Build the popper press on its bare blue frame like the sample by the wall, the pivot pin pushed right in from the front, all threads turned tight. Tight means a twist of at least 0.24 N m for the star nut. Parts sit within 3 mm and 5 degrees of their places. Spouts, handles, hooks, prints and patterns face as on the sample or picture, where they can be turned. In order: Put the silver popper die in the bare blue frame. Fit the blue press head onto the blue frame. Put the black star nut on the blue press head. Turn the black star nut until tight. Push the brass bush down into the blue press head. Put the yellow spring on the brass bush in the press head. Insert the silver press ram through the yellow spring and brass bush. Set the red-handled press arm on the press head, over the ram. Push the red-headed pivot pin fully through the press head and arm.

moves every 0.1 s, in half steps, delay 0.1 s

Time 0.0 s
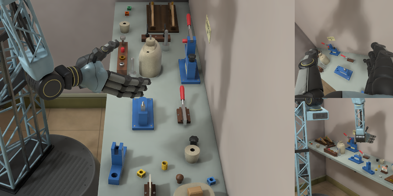C538 R487695540580519557548537421152t500408676i530590678m500590678r470590678e409569504

hold
Ri500503499r500503499
Ri500513494r500513494
Ri500520490r500520490
Ri500527483r500527483
Ri500521485r500521485
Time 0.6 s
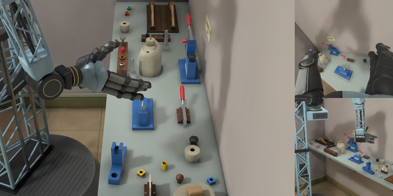C538 R487695540580519557548537421152t500408676i530606671m500590678r470606671e409569504

Ri500514489r500514489
Ri500507494r500507494
hold
hold
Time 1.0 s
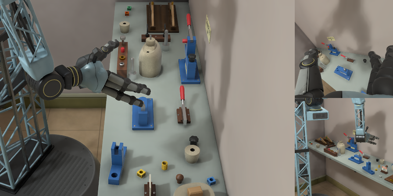C538 R487695540580519557548537421152t500407676i530623658m500590678r470623658e409569504

R506500508499498506500t500504500m500497500
R515500519500496513500t500507500m500493500
R529500533498494523500t500510500m500490500
R538502546497490531500t500510499m500490499
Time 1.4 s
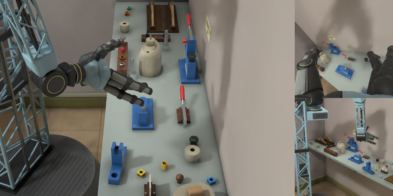C538 R488695542578522558547539421152t500411676i530625657m500586679r470625657e411567505

R541502554496488537500t500509499m500490499
R542504558495490538500t500508500m500490500
R539504561492490538500t500507500m500490500
R538504562490490539500t500506500m500489500
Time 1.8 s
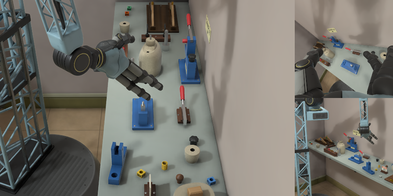C538 R497696554564544563541550423124t500424676i530625657m500571678r470625657e428555514

R535504565488490539500t500507500m500489500
R533506566486490537500t500507500m500489500e596442592
R529508567485490535500t500508499m500489500e590450594
R524508568484492534500t500509499m500489500e572456586
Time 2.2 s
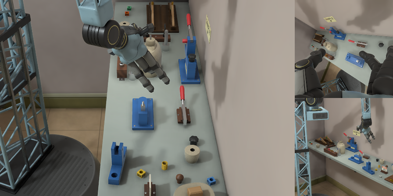C538 R504698568545564562532554422103t500431676i530625657m500558678r470625657e447542530

R520508566482494532500t500509500m500489498e564462585
R513510564483494530500t500509500m500489492e566466591
R511512564483494527500t500509500m500489487e568472599
R509512568480494526500t500509500m500490485e563476603
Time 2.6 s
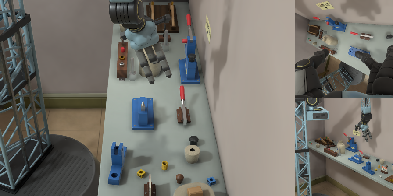C538 R508701582527579555523551417078t500441676i530625657m500542673r470625657e462535549

R506512567479496528500t500509499m500490490e554478598
R501516571479498525500t500510494m500490495e546484589
R497518569478498523500t500511489m500490499e543490584
R494518569476498522500t500511485m500495499e542492590
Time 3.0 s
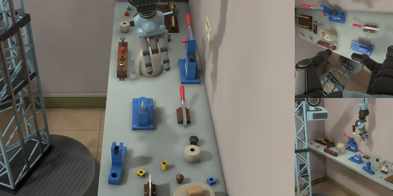C538 R509704596510589544516542411053t500453673i530625657m500530660r470625657e474530568

R491518564478500518500t500510487m500496500e541494591
R487520560479502515500t500510492e539498592
R486520555480502514500t500508497m500499500e536500597
R485520554480502514500t500506500e534504602
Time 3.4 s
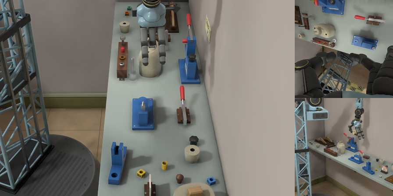C538 R507708609499596529510529405034t500467657i530625657m500525660r470625657e482529586

R483520552480504511500t500502502e529506602
R480522552481504508500t500503501e526508605
R479522550481506508500t500503500e523512610
R479524550481506508500e520516613
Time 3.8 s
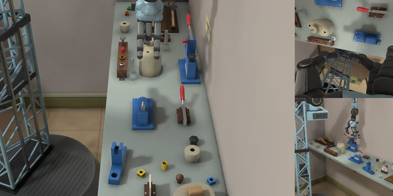C538 R503713620492598516506517402030t500471658i530625657m500525660r470625657e489531607

R475528551479508506500e518520614
R472530551481508505500e514526618
R471532552480510504500e509528622
R467538555480512501500
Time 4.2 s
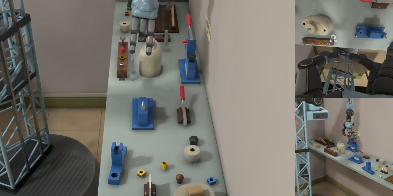C538 R498719631488599504499504400028t500473658i530625657m500525660r470625657e493535630

R464542557480514501500
R460550558482518500500e496552627
R452562565482524497500e495564620
R448576563485528491500
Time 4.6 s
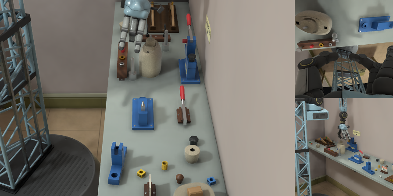C538 R491727642487599493489492401028t500473658i530625657m500525660r470625657e493544656

R449584557491532489500
R457586545500532487500e542588491
R467584532507528487500e558590442
R475580526513526487500e564594411
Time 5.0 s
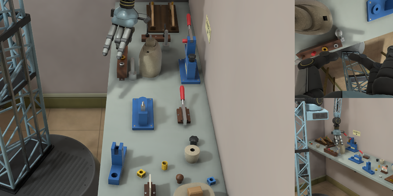C538 R480747655492599490464487408028t500473658i530625657m500525660r470625657e497561668

R482576520515520487500e562596395
R490572513515514490500e552594399
R497560505511508494500
R501544502
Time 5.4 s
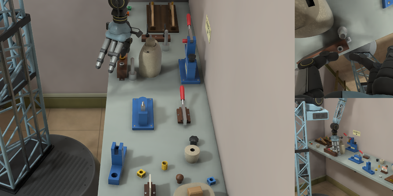C538 R477761659499600498452497413028t500473658i530625657m500525660r470625657e508581652

R501522502
hold
hold
hold
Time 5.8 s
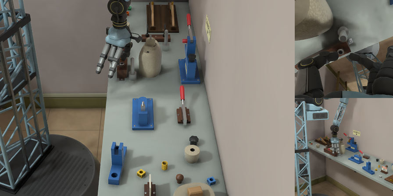C538 R477767659500600500450500413028t500473658i530625657m500525660r470625657e510588648

R500500500
R503502503
R505506506
R506506508
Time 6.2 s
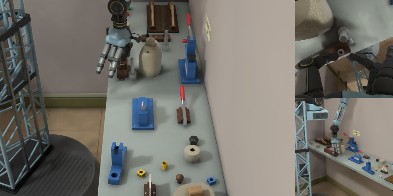C538 R477767659500600500450500413028t500473658i530625657m500525660r470625657e510588648

R505506506
R504508505
R503510503
R501510502
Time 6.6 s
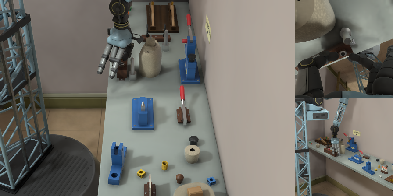C538 R478769661500600500450500413028t500473658i530625657m500525660r470625657e510590649

R500512500
R500512500
R500510500
R500510500
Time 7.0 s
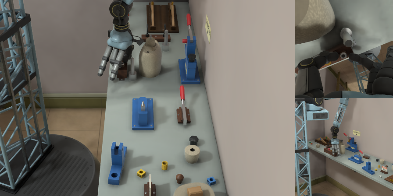C538 R478772661500600500450500413028t500473658i530625657m500525660r470625657e511592649

R500510500
R500512500
R500510500
R500498500
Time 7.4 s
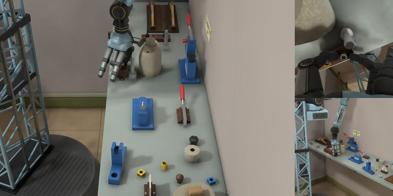C538 R479773661500600500450500413028t500473657i530625657m500525659r470625657e511594649

R499498498
hold
hold
R500500500
hold
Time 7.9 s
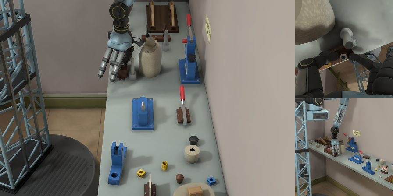C538 R478773661500600500450500413028t500473658i530625657m500525660r470625657e511594649

Rt500501500m500498500
Rt500504500m500495500
R500500500500502500500
Rt500504500m500495500
R500500500500500500500t500503500m500495500
Rt500498500m500499500
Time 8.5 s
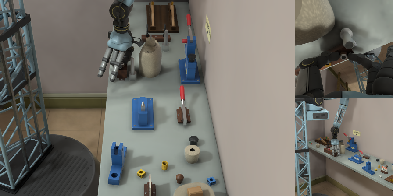C538 R478773661500600500450500414020t500477658i530625657m500520660r470625657e511594649

Rt500500499i500498502m500498498r500498502
Rt500501498i500493506m500496497r500493506
Ri500493506r500493506
Rt500503499i500492506m500496499r500492506
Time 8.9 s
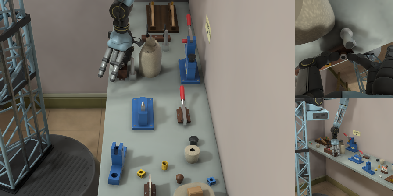C538 R479773661500600500450500413019t500476657i530622659m500519659r470622659e511594649

Ri500492506r500492506
R500498500i500492506r500492506
R500490500i500492505m500496499r500492505
R500480500t500503499i500492505r500492505
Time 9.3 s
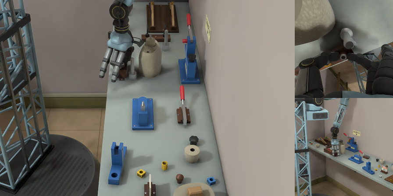C538 R479773661500600500450500413018t500477657i530614666m500518659r470614666e511594649

R499476498i500493504m500495498r500493504
R499472498i500493504r500493504
R500462497500492500500
R502454493500482500500
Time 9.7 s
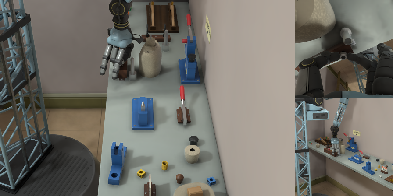C538 R478768661500600500450500413018t500477657i530603672m500518660r470603672e510589648

R506446485500472500500
R511446476500466500500
R517452463500462500500
R518462452500462500500
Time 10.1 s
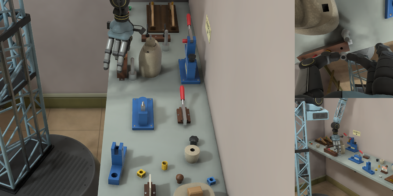C538 R479759659500600500464500407018t500477657i530601673m500518660r470601674e508577649

R521472447500462500500
R523482443500462500500
R523492440500462500500
R525498439500462500500
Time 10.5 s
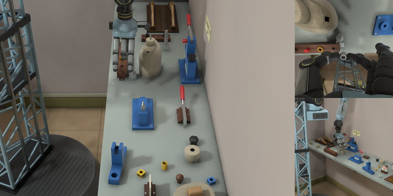C538 R484751647501600500495500400018t500477657i530601674m500518660r470601674e507569644

R526502440500462500500e505496468
R524506441500462500500e504502471
R523508440500462500500
R523510440500462500500
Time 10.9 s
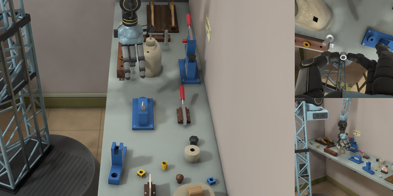C538 R489752634501600500524500403018t500477657i530601674m500518660r470601674e508569636

R523512440500462500500
R523516443500462500500
R524520444500464500500
R523524443500462500500
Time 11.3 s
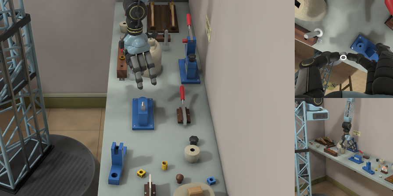C538 R494754621501600501550500414018t500477657i530601674m500518660r470601674e509571626

R523528445499462498500
R521532450499462498500
R517540458500462500500
R513546466500464500500
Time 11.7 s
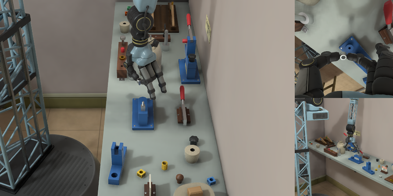C538 R499760610501600500573500431018t500477657i530601674m500518660r470601674e511577618

R507544477500472500500
R504536489499480498500
R502520496499490498500
hold
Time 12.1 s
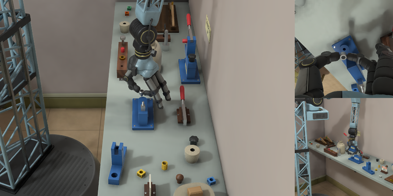C538 R501769604501600500586500449018t500477657i530601674m500518660r470601674e513586615

R500500500500500500500
hold
hold
R503502503498500501500
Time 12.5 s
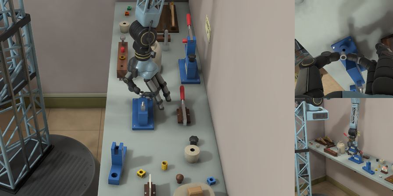C538 R501770604501600500587500450018t500477657i530601674m500518660r470601674e513587616

R505504503
R505508503
R501510502
R500510500
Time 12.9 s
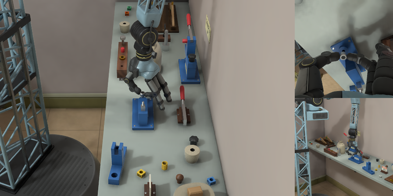C538 R502771605500600499587500450018t500477657i530601674m500518660r470601674e513588617

R500510500
R500510500
R500510500
R500510500
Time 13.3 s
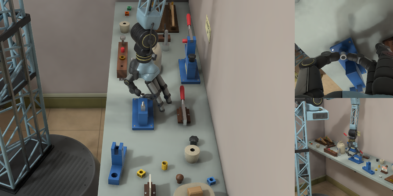C538 R502774605500600499587500450018t500477657i530601674m500518660r470601674e513590617

R500510500
R500510500
R500510500
R499510498
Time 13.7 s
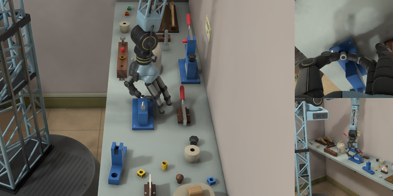C538 R502776605500600499587500450018t500477657i530601674m500518660r470601674e514593617

R500500500
hold
hold
hold
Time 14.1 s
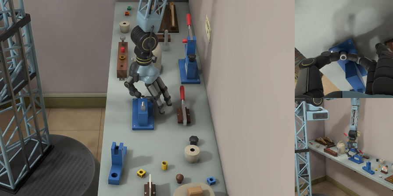C538 R502776605500600499587500450017t500477657i530601674m500518659r470601674e514593617

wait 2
Rt500502500
R499500498500502500500t500501500m500498499
Rt500499500m500501500
R500500500500500500500
Rt500499500m500501500
Rt500499500m500501500
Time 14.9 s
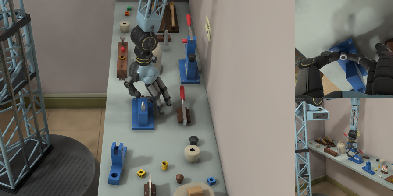C538 R502776605500600499586500449020t500476657i530601674m500519660r470601674e514593617

Rt500497500m500502500
R500498500t500493500i500506497m500507500r500506497
R500482500t500491500i500514491m500510500r500514491
R499462498498498501500t500491501i500516489m500511500r500516489
R498438488496496501500t500495501i500515489r500515489
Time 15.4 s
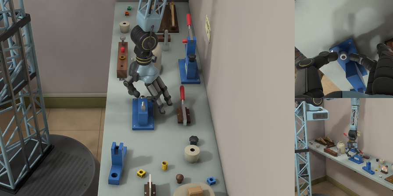C538 R501775605500600499586500449032t500471657i530607670m500525660r470607670e513592617

R493424475494496502500t500497500i500511492r500511492
R488424453493492504500t500499500i500507494r500507494
R482432430491490505500
R479448414488490504500i500501499r500501499
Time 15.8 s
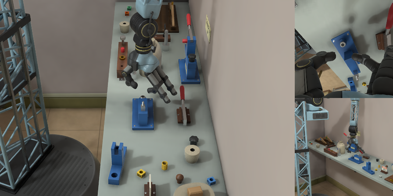C538 R500760599499600495588499453044t500465657i530624658m500533660r470624658e511577618

R478462407487490506500i500503497r500503497
R476474404487488506500i500503497r500503497
R475480399487488506500i500505496r500505496
R473486398487490506500i500503497r500503497e503512497
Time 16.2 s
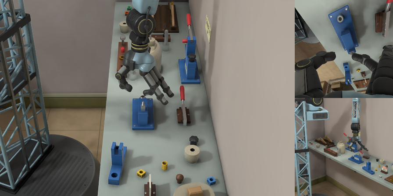C538 R495751580497599487592498460044t500465658i530620661m500533660r470620661e509571614

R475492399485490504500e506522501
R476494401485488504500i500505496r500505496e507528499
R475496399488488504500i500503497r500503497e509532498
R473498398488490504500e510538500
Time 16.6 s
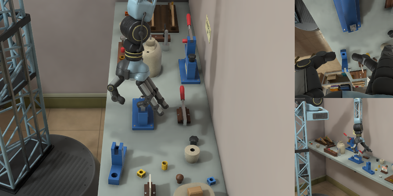C538 R489749558495597477595498468044t500465658i530620661m500533660r470620661e510574611

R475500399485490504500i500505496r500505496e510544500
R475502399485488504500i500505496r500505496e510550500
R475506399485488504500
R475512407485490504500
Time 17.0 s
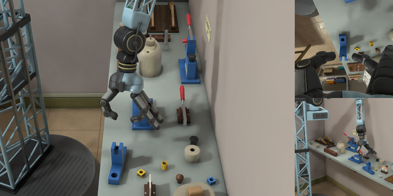C538 R484749536494595468597499476044t500465658i530622659m500533660r470622659e511582609

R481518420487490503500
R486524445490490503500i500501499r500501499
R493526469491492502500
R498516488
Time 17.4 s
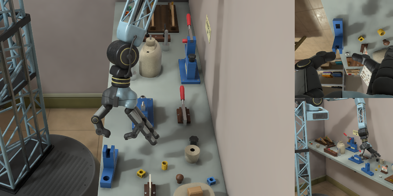C538 R479752520493592461598500483044t500465658i530624657m500533660r470624657e513596608

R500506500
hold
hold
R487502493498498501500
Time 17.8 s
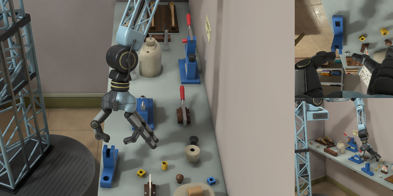C538 R479754518494591458599500485044t500465658i530625657m500533660r470625657e514600611

R476504486498496501500
R469508484
R474512487
R482526491e499540498
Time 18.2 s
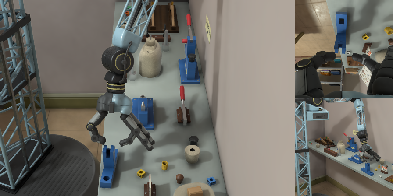C538 R476755516494590457599500487044t500465658i530625657m500533660r470625657e514604611

R495540497e499546506
R500550500
R500552500
R500544500
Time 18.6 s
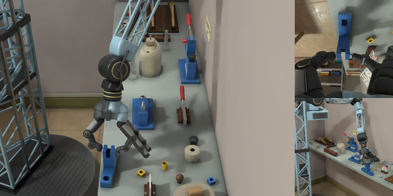C538 R473763515494590458599501487044t500465658i530625657m500533660r470625657e513614610

R498536501
R501520502
R500508500
hold
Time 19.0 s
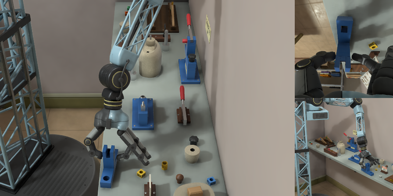C538 R473771515494590458599501487044t500465658i530625657m500533660r470625657e513621610

hold
Rt500503500m500499500
R500500500500502497500t500507500m500495500
Rt500506500
R500500500500500500500t500500501m500495500
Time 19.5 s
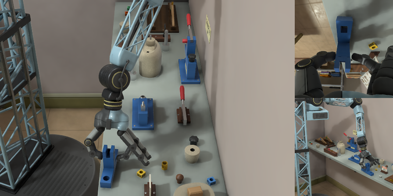C538 R473771514494590458599500487043t500466658i530625657m500532660r470625657e513621610

Rt500498500m500495500
hold
R500500500m500496500
Rt500501499m500500501
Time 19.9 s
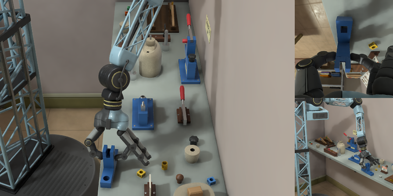C538 R473771514494590458599500486035t500468658i530625657m500526660r470625657e513621610

Rt500507498i500497503m500492497r500497503
Rt500512495i500493506m500483491r500493506
R500498500t500515493i500493506m500477487r500493506
R500484500t500514494i500492506m500478488r500492506
R501468502500502500500t500515494i500492506m500477488r500492506
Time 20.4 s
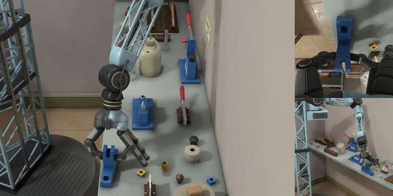C538 R473771514494590458599500486030t500470657i530619662m500523659r470619662e513621610

R501460504500508500500i500492506r500492506
R503458510500516500500i500492505r500492505
R507462515500526500500i500492505r500492505
R509466521500534500500i500493504r500493504
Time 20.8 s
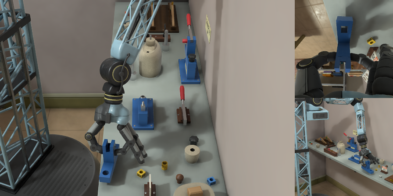C538 R473764515492590458598500481030t500471658i530610669m500523660r470610669e513612608

R509470524500536500500i500492504r500492504
R511472527501538502500
R511474530501538502500i500494503r500494503
R513476528503536500500i500494503r500494503
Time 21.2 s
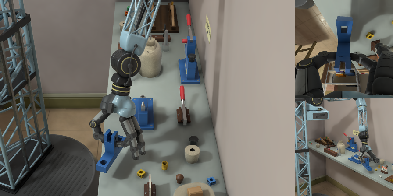C538 R475758519483590460592499460030t500471658i530601673m500523660r470601673e512595599

R511478530502536499500
R514478530500538500500
R515480531501538502500
R514482533503536500500e479462455
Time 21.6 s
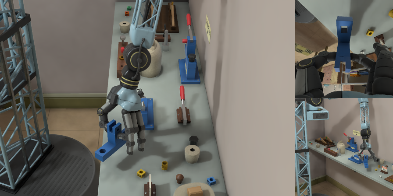C538 R477753526472590467575499434030t500471658i530595676m500523660r470595676e508584590

R512484531502536499500e480468460
R512482531500538500500
R515482531500538500500
R514484533501536502500
